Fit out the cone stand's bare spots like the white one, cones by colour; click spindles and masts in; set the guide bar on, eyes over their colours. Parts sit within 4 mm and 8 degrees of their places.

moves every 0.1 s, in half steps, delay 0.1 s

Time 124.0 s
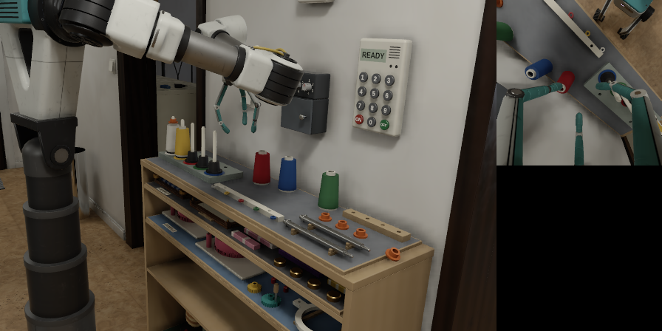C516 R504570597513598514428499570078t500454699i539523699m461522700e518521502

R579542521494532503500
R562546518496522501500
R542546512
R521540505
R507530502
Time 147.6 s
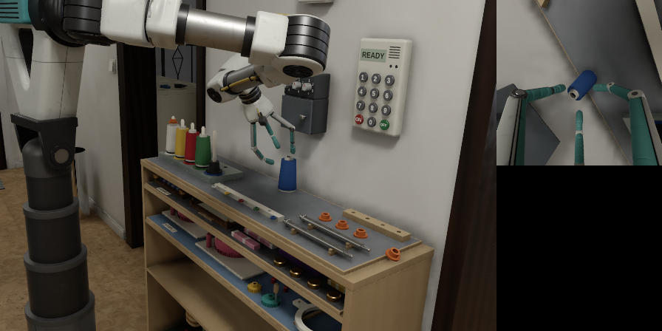C516 R530583580545583534415528544065t500462699i534520699m466520699e527503472

hold
R501504504
R507512507
R514526514499502499500
R521538519
R522542520
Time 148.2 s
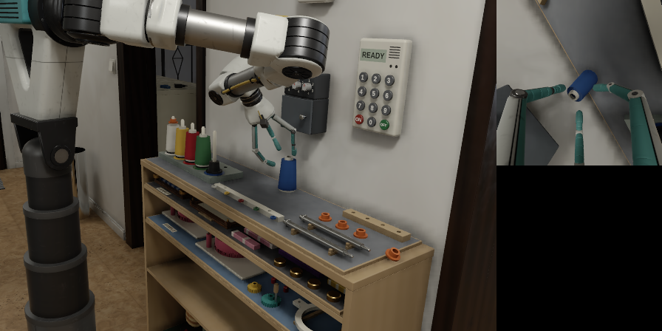C516 R531585581545583534415528545065t500462699i534520699m466520699e527504473

R521540519
R515530513500500500500
R511520509
hold
hold
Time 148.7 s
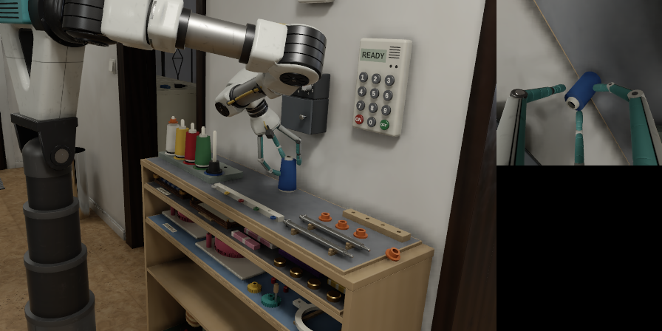C516 R536593584545583533415528545065t500462699i534520699m466520699e527508476

hold
hold
Rt500504500i496497500m504497500
hold
Rt500504500
Rt500504500i496498500m504498500
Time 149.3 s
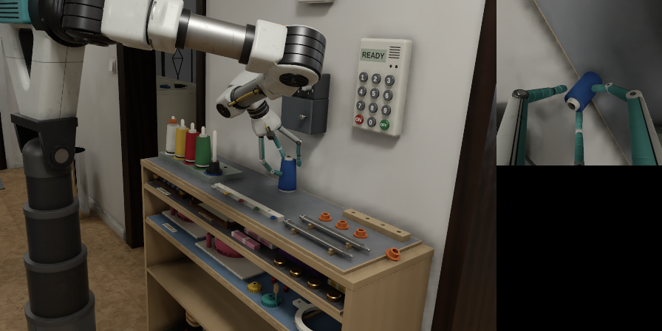C516 R536594584545583533415528545057t500465699i530517699m470517699e527508476

Rt500504500i496498500m504498500
R497498500t500504500i496498500m504498500
Rt500504500i496498500m504498500
Rt500504500i500501500m501500500
Rt500502500i495497499m505497499
Rt500508498i487492496m513492496
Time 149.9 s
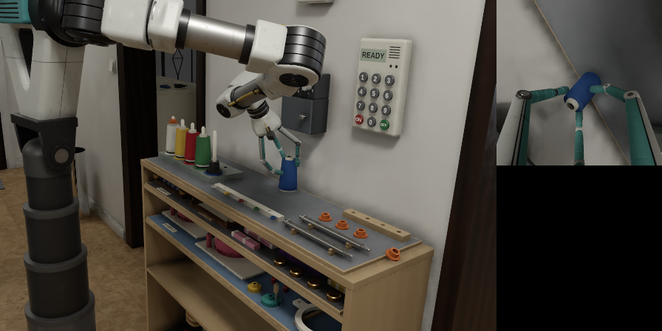C516 R536594584545583533415528545049t500471699i528516700m473516700e527508476

Rt500514496i479487493m521487493
Rt500516495i479488493m522487493
Rt500515496i480490495
Ri481490495
hold
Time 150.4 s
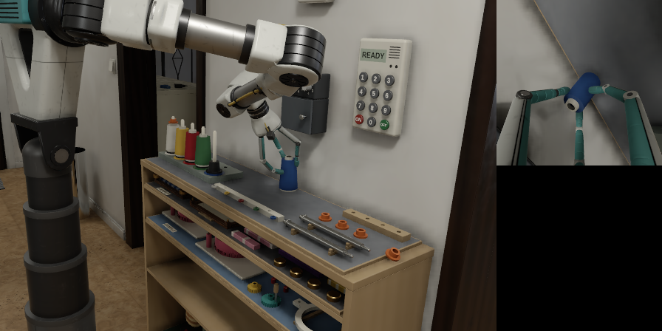C516 R536594584545583533415528545045t500472698i525514699m474515699e527508476

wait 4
R499500501
hold
hold
Rm521486493
hold
hold
R497490500
R493482498
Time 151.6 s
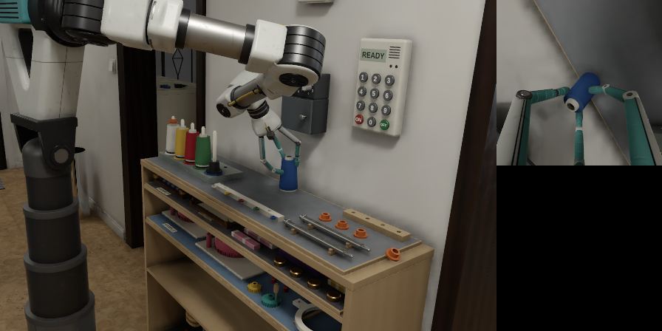C516 R536594585545583533415528545045t500472698i525514699m474515699e527508477

R475472494i481491494m521486493
R452466488500502500500
R424464485500506500500e501490507
R405462486499512501500
R391448497499516501500i482492495m520485493
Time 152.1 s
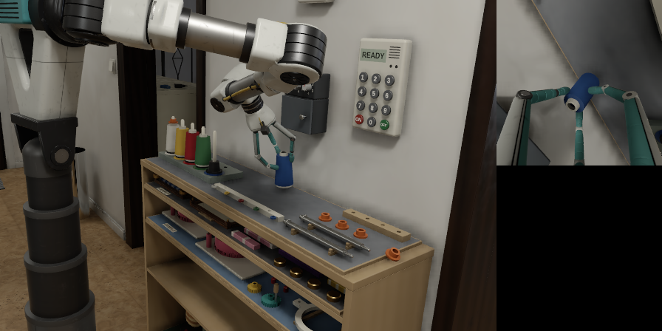C516 R529589583545583532416528546044t500472698i524514699m474515699e527506478

R387428510499518501500
R389408524499520501500
R396396534499520501500
R402392540499520501500e482460604
R405390545497520503500e476454607
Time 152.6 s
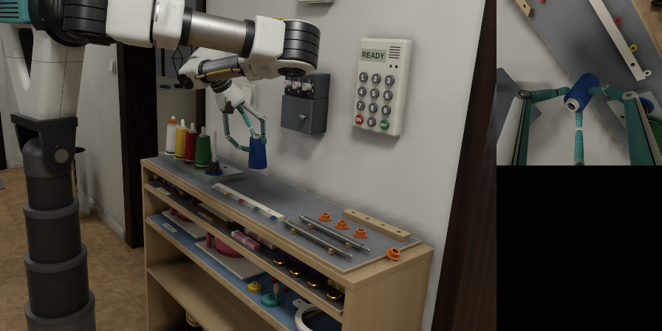C516 R507573585548584526422527557044t500472698i523514699m474515699e524502496

R405392551499520504500e466428617
R404396557499520504500e457396620
R407408562499520501500e446366614
R414418564499518501500e436370604
R424438560499514501500e434384587
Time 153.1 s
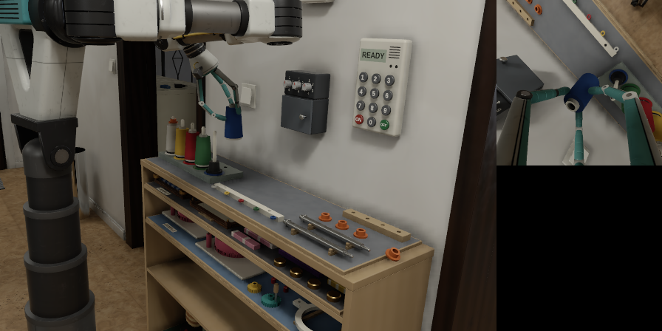C516 R489553596549585518430526567044t500472698i523514699m474515699e515482520

R436456554499510501500e442418567
R453482540501506501500e458454546
R470504526
R483516514t499514496i484491495
R491520506
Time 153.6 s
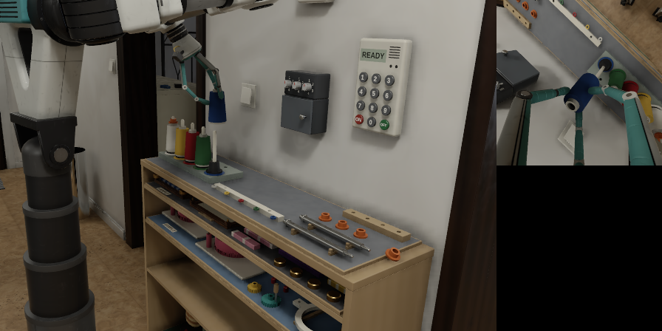C516 R478547605550585515435526571044t500472698i523514699m474515699e506471530

hold
hold
hold
hold
R496504499497500503500t499514497i485492496
R494510500496500504500
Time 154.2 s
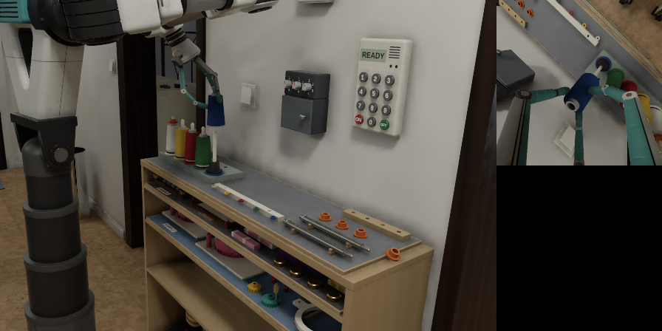C516 R477550605549586515434526571044t500472698i523514699m474515699e506473531

R496518501496500504500
R496522501497500503500
R496528499
R496534499
R496552499
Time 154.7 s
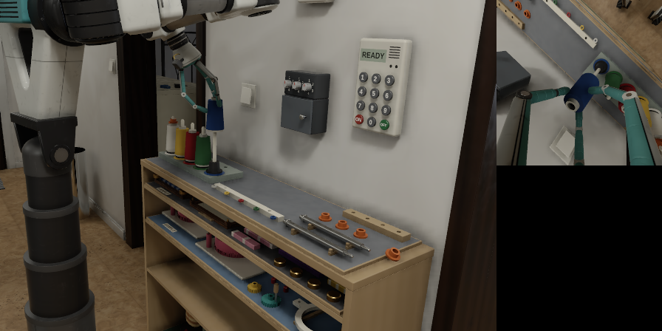C516 R477555605547587513434526570044t500472698i523514699m474515699e506476532

R497574500
R497594500
R497602500
R497598500e496554510
R496588499t499515496i486493496m521485493
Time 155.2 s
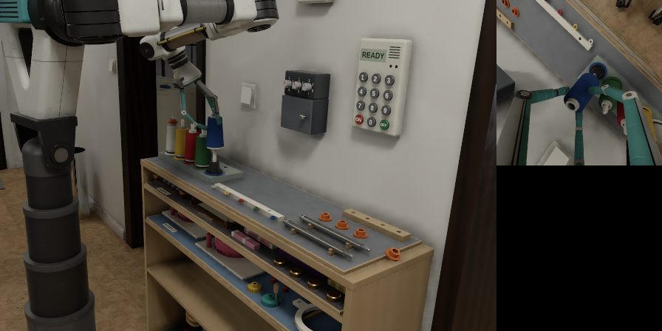C516 R477571605547587513434526570044t500472698i523514699m474515699e506487534

R496570499
R496556499
R497540500
R497526500
R497512500
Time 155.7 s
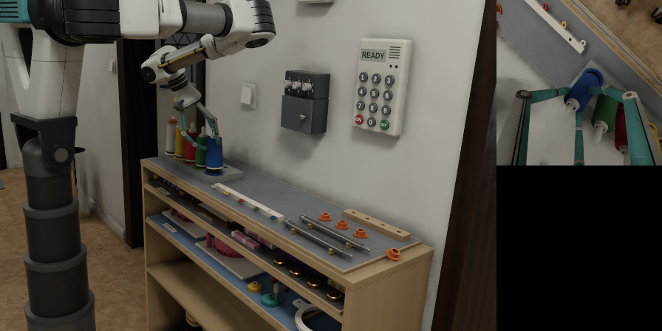C516 R477585605547587513434526570044t500472698i524514699m474515699e505493535

hold
hold
hold
R497500500t499507498i493496498m510492497
Rt500501500i500500501m500500501
Rt500499500i501501500m499501500
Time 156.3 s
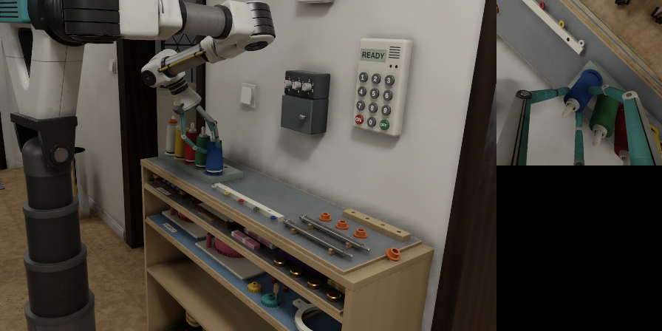C516 R477586605547587513434525570045t500472698i524514699m473515699e505494535

R497496500t500499500i501501500m499501500
R497486500t500498500i502501500m499501500
R499472499t500497500i503501500m499501500
R501446496t500493501i507504500m495503500
R506426489m496503500
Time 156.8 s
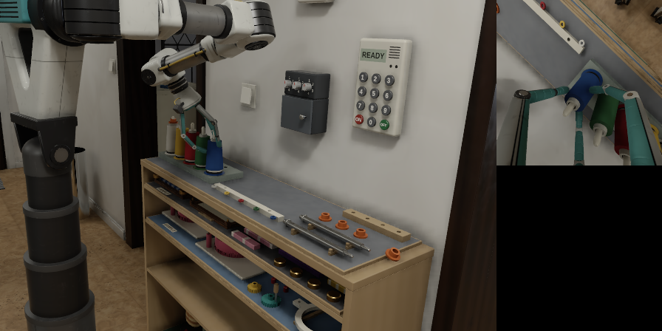C516 R477584605547587513434525570052t500468698i527516699m471517700e505492534

R519412476499498501500i505503500m497502500e529444464
R537414461499498504500t500498500
R560436439496494510500
R579466420493492513500
R592500408493488515500
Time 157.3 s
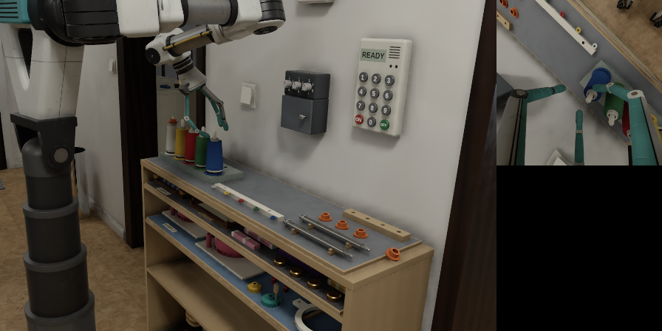C516 R484569598544589513431524569063t500462699i533519699m467519700e514483521

R598522402491486517500e569502350
R600536400490486518500
R600538400490486518500
R600538400490486518500
R603534400491486520500
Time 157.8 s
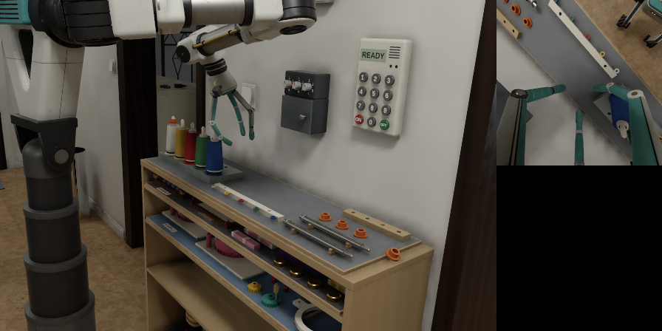C516 R502574580533594511423520561063t500462699i533519699m467519700e525484496

R605532401491486520500e515508355
R607528401490488518500
R609526403491488517500
R609526403491486517500
R609528403491486517500
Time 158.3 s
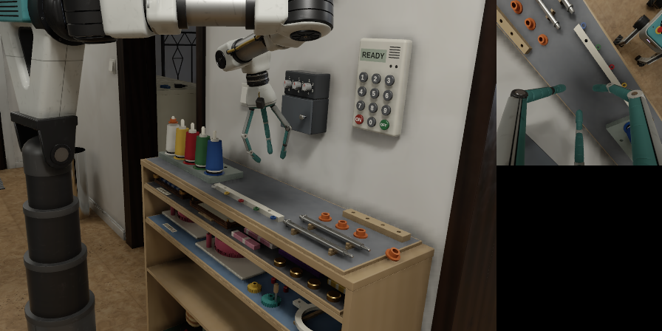C516 R526582558517598507415511551063t500462699i533519699m467519700e528487463

R607530404490486518500
R605534404490486518500e490508438
R602536407491486517500e491504450
R593536412494488514500
R579536423496492510500
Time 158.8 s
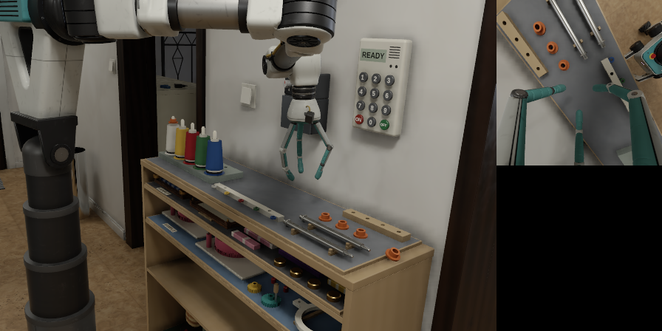C516 R547589538504600502409503542063t500462699i533519699m467519700e526488450

R559538443497496506500
R537542461
R519538479
R506530489
R500516497
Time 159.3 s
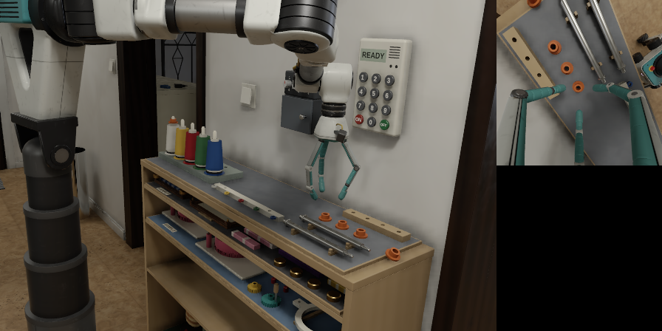C516 R558597528500600500408499540063t500462699i533519699m467519700e525491448

hold
hold
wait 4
R496496501
hold
hold
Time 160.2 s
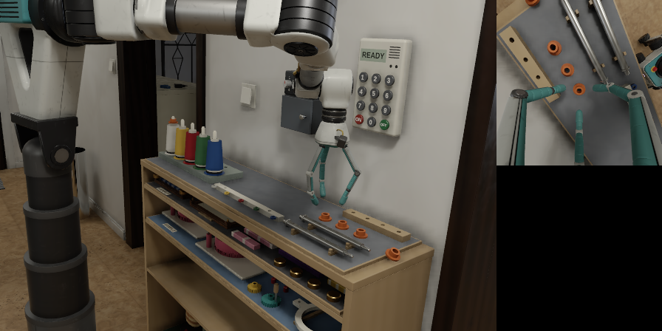C516 R558599528500600500408500540063t500462699i533519699m467519700e525492449

R497504500t500505500i496497500m504497500
R497512500
R497528503499498501500m504498500
R497540503t500504500i496498500m505498500
R497546503t500504500i496498500m505498500
R499544501499500499500t500504500i496498500m504497500
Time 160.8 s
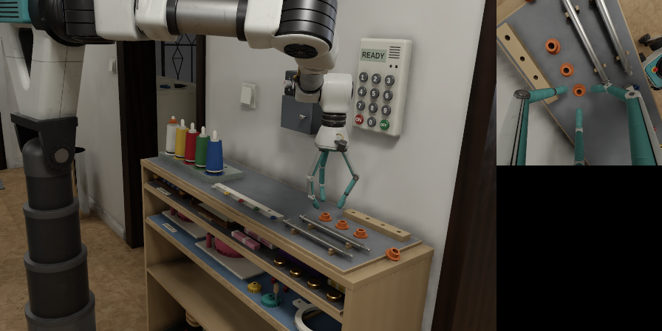C516 R558604529499600500408499539051t500468699i528516699m473516700e526494451

R497532500t500504500i496498500m504497500
R497520500t500504500i496498500m504497500
R497510500t500504500i496498500m505498500
Rt500504500i496498500m505498500
Rt500504500i496498500m504498500
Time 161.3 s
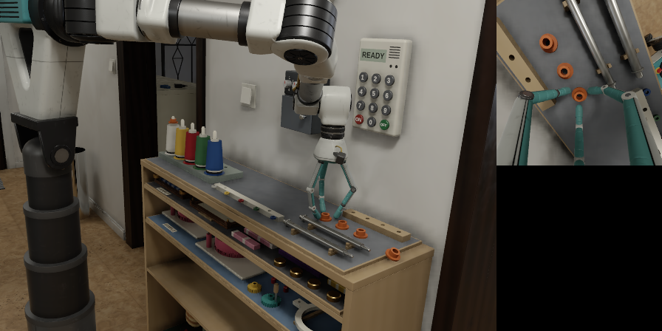C516 R558610529500600499408500539036t500475699i522513699m480512700e526496453

Rt500504500i497498500m504497500
Rt500504500i497498500m504497500
Rt500504500i497498500m504497500
Rt500504500i497498500m504498500
Rt500504500i497498500m504498500
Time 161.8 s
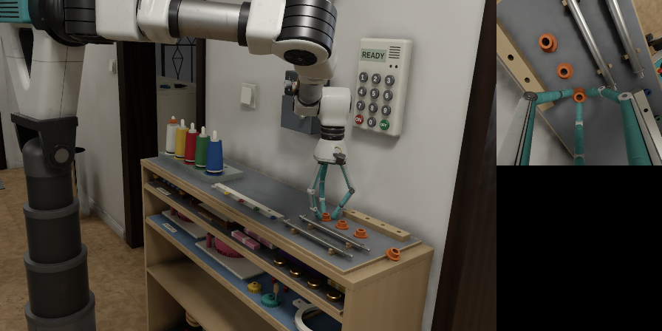C516 R558610529500600499408500539023t500481699i516510699m486508700e526496453

Rt500504500i497498500m505498500
Rt500499500i501500500m501500500
Rt500503499i495497499m506497498
Rt500507497i490494496m511494495
Rt500511497i486492495m514492494
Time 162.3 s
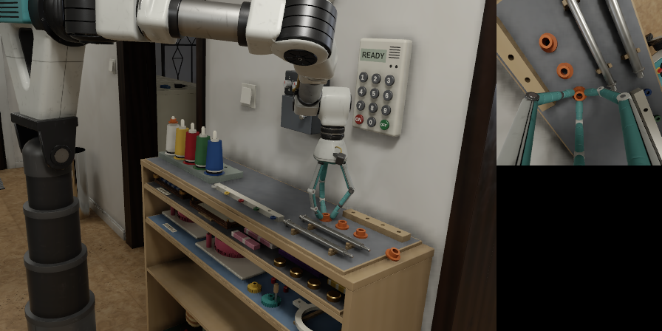C516 R558610529500600499408500539019t500483699i515508699m489507700e526496453

R497494500t500507498i491495497m508495497
R497486500e500490500
R496474501
R494454503i491494497m508496497
R489432505
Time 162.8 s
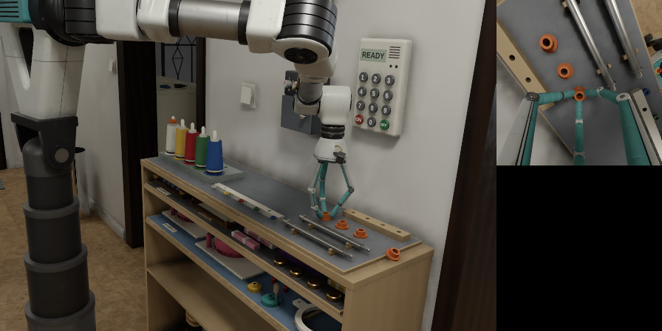C516 R558608529500600499408500539017t500484699i514509699m490506699e526494452

R476408515
R459394529
R437392544
R419400560
R404418571
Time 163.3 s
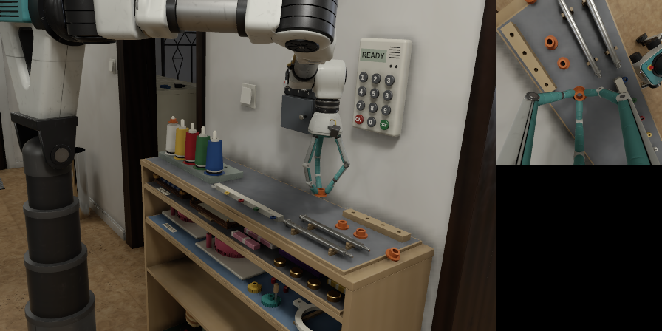C516 R551590534500600500408500539017t500484699i514509699m490506699e526488450

R396434579e508470548
R389450583e509472558
R386462586e509472569
R383468586
R384470587
